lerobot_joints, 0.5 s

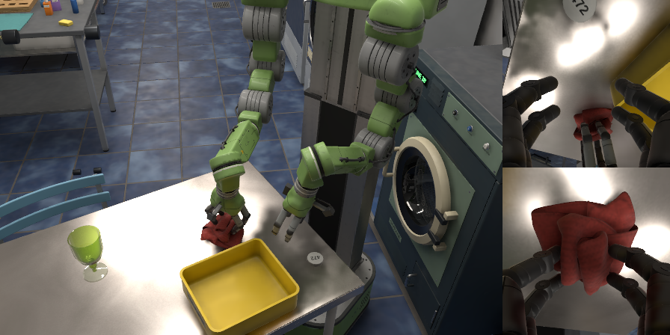R joints -26 -18 73 41 122 139 -129, 418 -56 50, -14 -17 -98, 20 -97 14, 47, tips 18 -31 147, 18 32 146, -18 32 146, -18 -32 146. L joints -2 -37 57 99 133 151 -43, 367 125 111, 5 -25 -97, 98 19 0, 61, tips 18 39 147, 18 -39 147, -18 -39 147, -18 39 147. Torso joints 686. Base. Camera 1125 638 1016, -60 -51 -61, -65 76 0
{"right_j1.pos": -26.2, "right_j2.pos": -17.6, "right_j3.pos": 73.4, "right_j4.pos": 40.8, "right_j5.pos": 121.7, "right_j6.pos": 138.6, "right_j7.pos": -128.9, "right_grip.pos": 37, "right_thumb_x.pos": 18.3, "right_thumb_y.pos": -31.0, "right_thumb_z.pos": 146.7, "right_index_x.pos": 18.4, "right_index_y.pos": 31.9, "right_index_z.pos": 146.4, "right_middle_x.pos": -18.4, "right_middle_y.pos": 31.7, "right_middle_z.pos": 146.5, "right_ring_x.pos": -18.4, "right_ring_y.pos": -31.7, "right_ring_z.pos": 146.4, "left_j1.pos": -2.0, "left_j2.pos": -37.5, "left_j3.pos": 56.9, "left_j4.pos": 98.8, "left_j5.pos": 132.8, "left_j6.pos": 151.5, "left_j7.pos": -42.8, "left_grip.pos": 49, "left_thumb_x.pos": 18.3, "left_thumb_y.pos": 38.5, "left_thumb_z.pos": 146.8, "left_index_x.pos": 18.4, "left_index_y.pos": -38.9, "left_index_z.pos": 146.6, "left_middle_x.pos": -18.4, "left_middle_y.pos": -38.7, "left_middle_z.pos": 146.6, "left_ring_x.pos": -18.4, "left_ring_y.pos": 38.8, "left_ring_z.pos": 146.6, "t1.pos": 685.7, "forward.pos": 0.0, "left.pos": 0.0, "turn_left.pos": 0.0}

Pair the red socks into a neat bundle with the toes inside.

{"right_j1.pos": -26.1, "right_j2.pos": -17.7, "right_j3.pos": 73.2, "right_j4.pos": 41.0, "right_j5.pos": 121.9, "right_j6.pos": 138.3, "right_j7.pos": -128.8, "right_grip.pos": 23, "right_thumb_x.pos": 18.3, "right_thumb_y.pos": -21.3, "right_thumb_z.pos": 146.7, "right_index_x.pos": 18.4, "right_index_y.pos": 22.8, "right_index_z.pos": 146.4, "right_middle_x.pos": -18.4, "right_middle_y.pos": 22.5, "right_middle_z.pos": 146.5, "right_ring_x.pos": -18.4, "right_ring_y.pos": -22.4, "right_ring_z.pos": 146.4, "left_j1.pos": -2.0, "left_j2.pos": -37.4, "left_j3.pos": 56.9, "left_j4.pos": 98.8, "left_j5.pos": 132.8, "left_j6.pos": 151.5, "left_j7.pos": -42.8, "left_grip.pos": 49, "left_thumb_x.pos": 18.3, "left_thumb_y.pos": 38.7, "left_thumb_z.pos": 146.8, "left_index_x.pos": 18.4, "left_index_y.pos": -39.2, "left_index_z.pos": 146.7, "left_middle_x.pos": -18.4, "left_middle_y.pos": -39.0, "left_middle_z.pos": 146.6, "left_ring_x.pos": -18.4, "left_ring_y.pos": 39.3, "left_ring_z.pos": 146.6, "t1.pos": 685.7, "forward.pos": 0.0, "left.pos": 0.0, "turn_left.pos": 0.0}
